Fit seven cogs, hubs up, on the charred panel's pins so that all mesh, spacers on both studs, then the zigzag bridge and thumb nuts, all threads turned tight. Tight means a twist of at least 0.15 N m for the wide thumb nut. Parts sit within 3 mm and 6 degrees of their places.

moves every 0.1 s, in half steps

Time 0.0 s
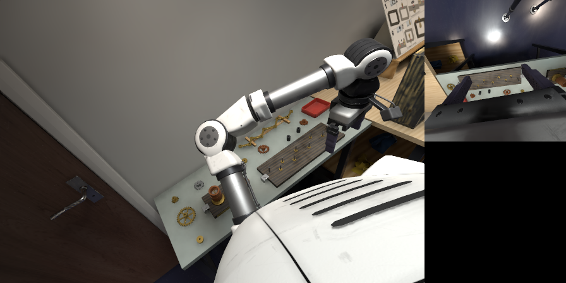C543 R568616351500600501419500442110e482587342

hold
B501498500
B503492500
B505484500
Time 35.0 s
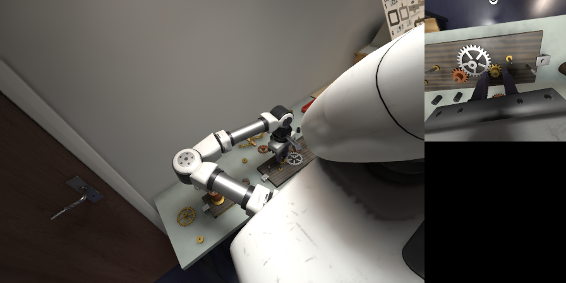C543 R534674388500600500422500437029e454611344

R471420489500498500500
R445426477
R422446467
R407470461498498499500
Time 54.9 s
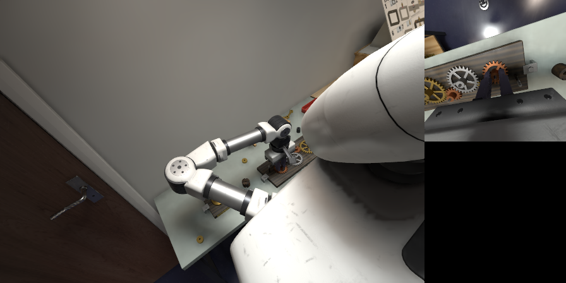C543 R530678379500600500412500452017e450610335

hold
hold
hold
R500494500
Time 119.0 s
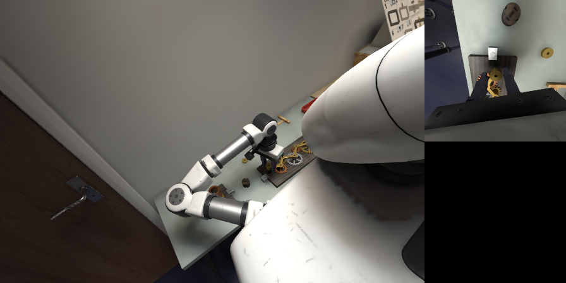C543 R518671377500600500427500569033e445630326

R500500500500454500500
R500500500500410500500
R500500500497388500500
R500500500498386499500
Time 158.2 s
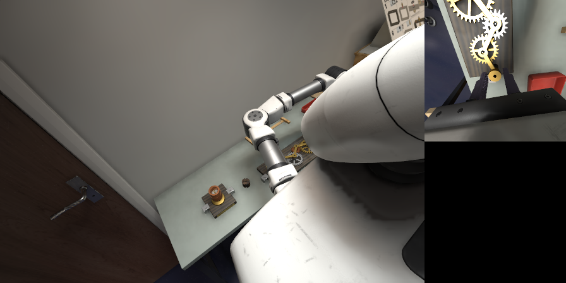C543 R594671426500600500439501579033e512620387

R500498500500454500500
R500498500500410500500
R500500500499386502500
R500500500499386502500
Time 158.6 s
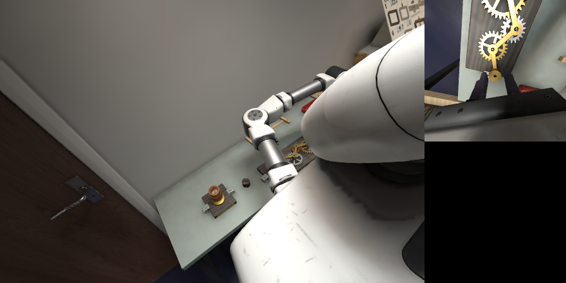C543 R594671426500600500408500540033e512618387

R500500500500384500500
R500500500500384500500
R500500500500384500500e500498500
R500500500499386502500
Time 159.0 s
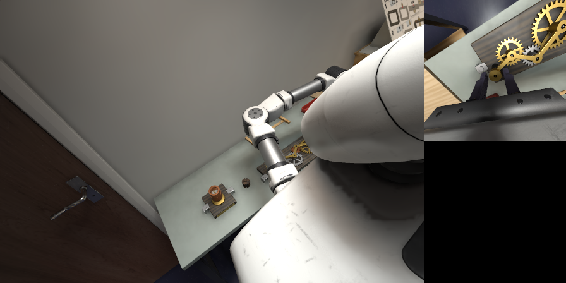C543 R594671426500600500408500461033e512617386

R501500498499386502500
R500500500500384500500
R500498500500384500500
R500500500500384500500
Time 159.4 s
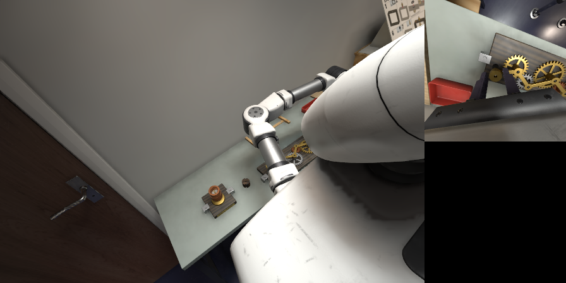C543 R594671426500600500465500406033e512615386

R500500500499386502500
R500500500500386500500
R500498500500384500500
R498500499500384500500
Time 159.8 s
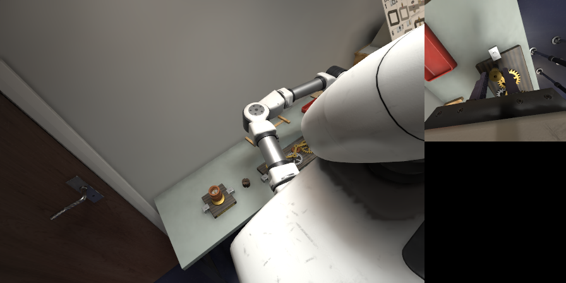C543 R594671426500600500543500410033e512612386

R500500500499384502500
R500500500500386500500
R500500500500386500500
R500500500500384500500
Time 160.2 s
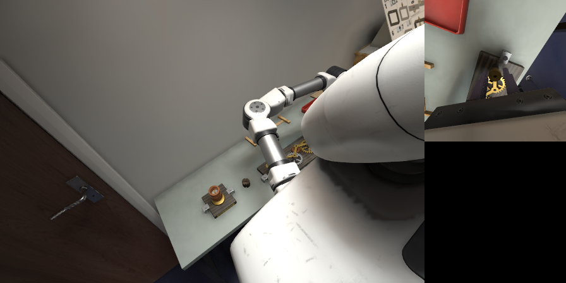C543 R594671425500600500595500469033e512608385

R502498501499384502500
R500500500499384502500
R500498500500386500500
R498500499500386500500
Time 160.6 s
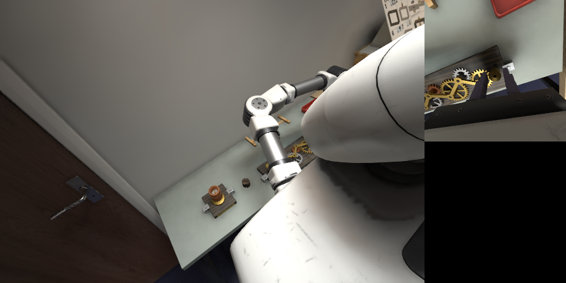C543 R594671425500600500588500547033e513604384

R500500500499384502500
R500500500499384502500
R500500500500384500500
R500500500500394500467
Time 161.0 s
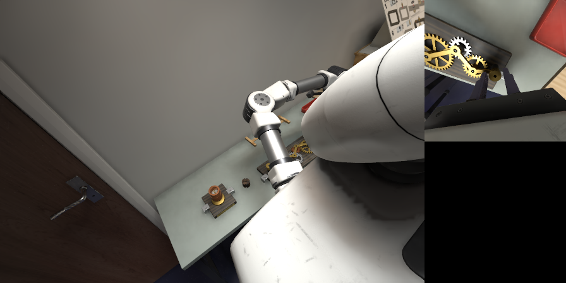C543 R594671426500600500526500597033e515599383

R500500500500436500500
R500500500500488500500
R500500500500548500500
R500500500500588500500
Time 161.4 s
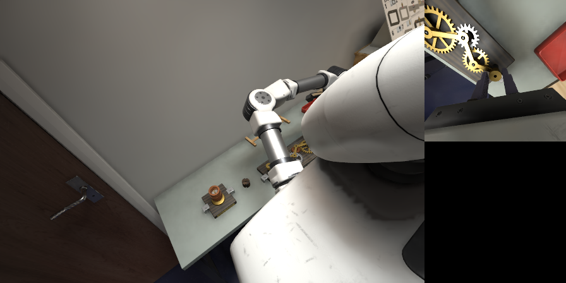C543 R594671426500600500511500599026e515598382

R501500498500610500500
R501500498500614500500
R501500498501614498500
R501500498501612498500
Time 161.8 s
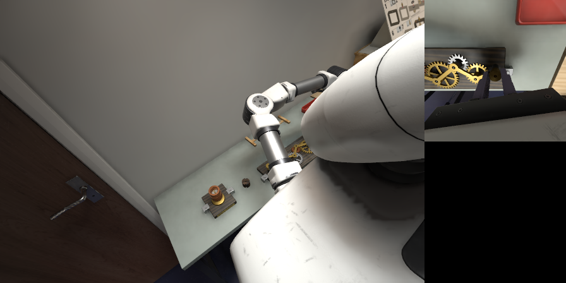C543 R594671426500600500578500563025e514603384

R501500498498612499500
R501500498498614499500
R501500498500614497500
R501500498501614498500
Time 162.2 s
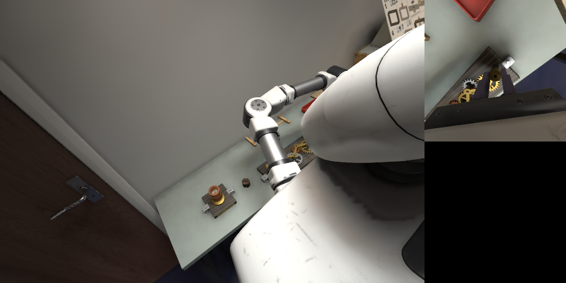C543 R594671426500600500599500489025e513607385

R501500498501612498500
R501500498498612499500
R501500498498614499500
R501500498498614499500
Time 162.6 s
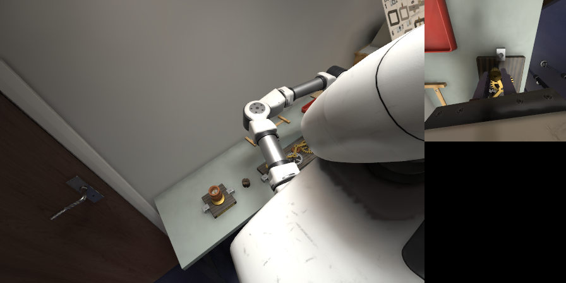C543 R594671426500600500562500421025e512610385

R501500498500614497500
R501500498500612497500
R501500498500612500500
R501500498500614500500
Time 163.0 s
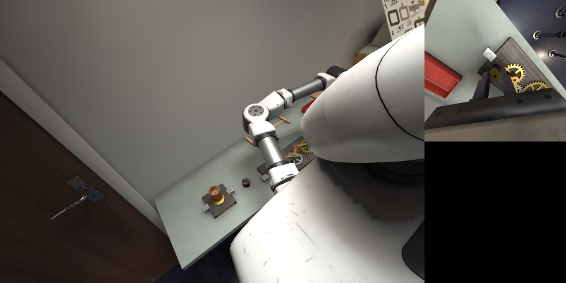C543 R594671426500600500488500401025e512614386

R501500498500614500500
R501500498498614499500
R501500498498612499500
R503500500501612498500
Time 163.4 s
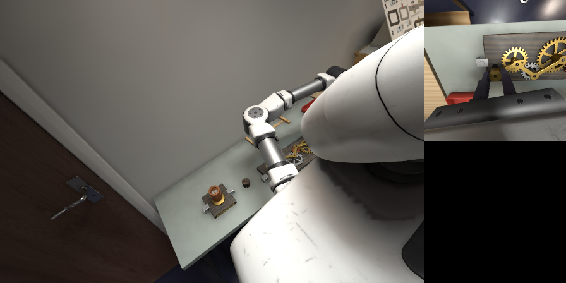C543 R594671425500600500420500440025e512616386

R503500500501614498500
R503500500501614498500
R503500500498614499500
R503500500498614499500
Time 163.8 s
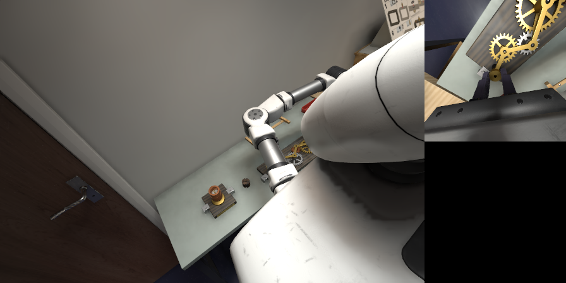C543 R594671425500600500401500515025e512618387

R503500500501614498500
R503500500501606498510
R503500500500574497508
R503500500498538499500
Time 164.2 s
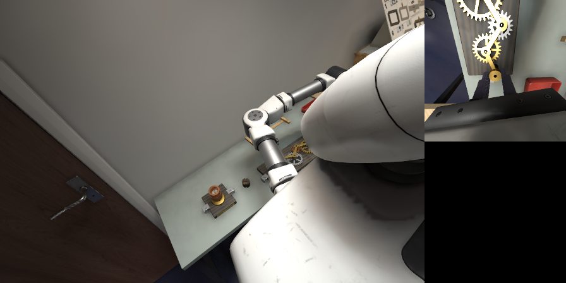C543 R594671425500600500434500575025e512619387

R503500500500514500500
hold
hold
hold
hold
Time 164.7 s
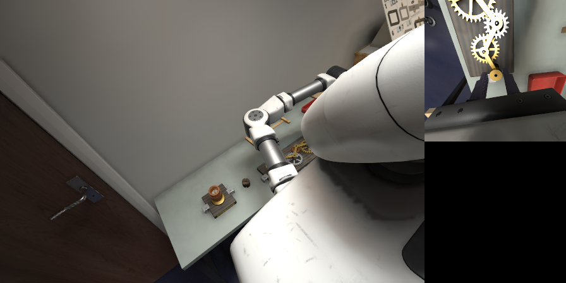C543 R594671425500600500438500579033e512619387

R499500502500454500500
R499500502500410500500
R500500500500386500500
R500500500500384500500
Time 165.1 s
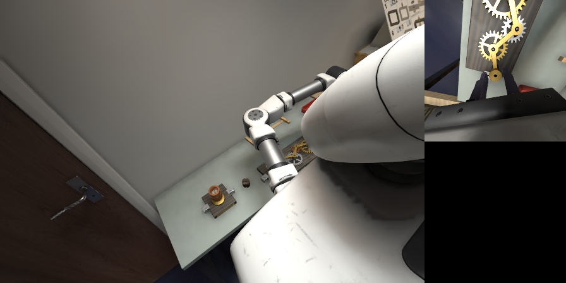C543 R594671426500600500408500540033e512618387

R500500500500384500500
R500500500500384500500e498496499
R500500500500384500500
R500500500500384500500
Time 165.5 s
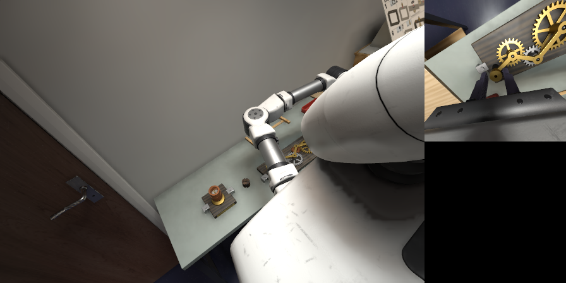C543 R594671426500600500408500460033e512617386

R500500500500386500500
R500500500498386499500
R500500500498384499500
R497500500499384502500
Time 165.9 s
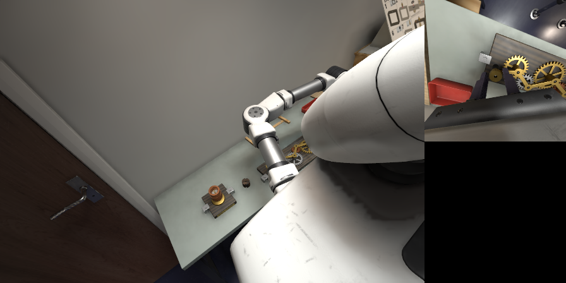C543 R594671426501600500465500406033e512615386

R498500499499384502500
R500500500500384500500
R500500500500384500500
R500500500500384500500
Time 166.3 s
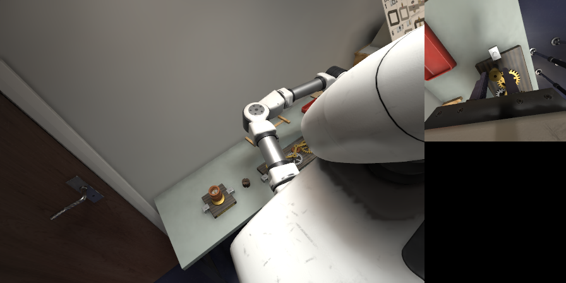C543 R594671425500600500544500410033e512612386

R500498500500386500500
R500500500500386500500
R499500502499384502500
R500500500499384502500
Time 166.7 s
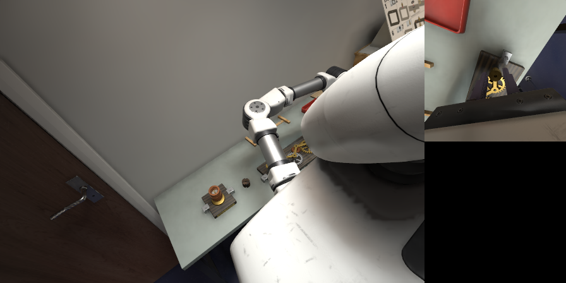C543 R594671426500600500595500470033e512608385

R500500500499384502500
R500500500500384500500
R499500502500384500500e502486497
R497500500500384500500
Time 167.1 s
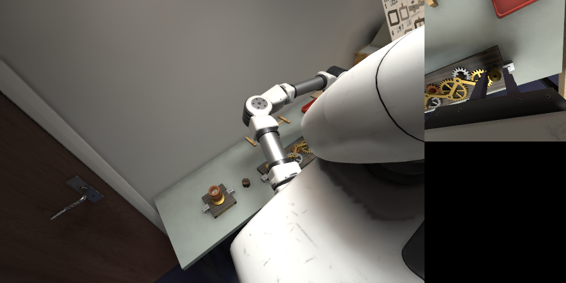C543 R594671426500600500587500549033e513604384

R499500502499384502500
R500500500499386502500
R500500500499386502500
R500500500500392500467
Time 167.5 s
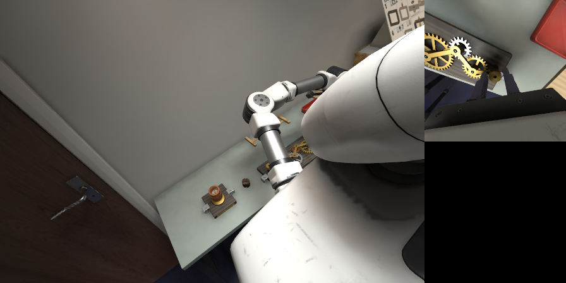C543 R594671426500600500525500597033e514600383

R500498500500434500500
R500500500500488500500
R500500500500548500500
R500500500500590500500
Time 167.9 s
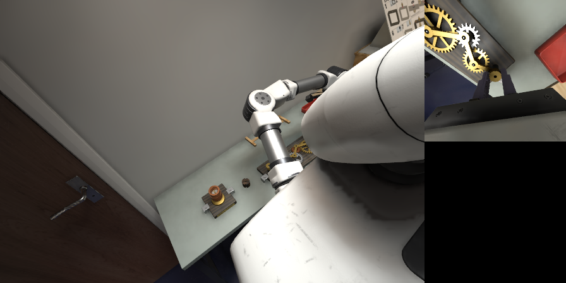C543 R594671426500600500509500600025e515599383

R502500501500610500500
R500500500501614498500
R500500500501614498500
R500500500501614498500
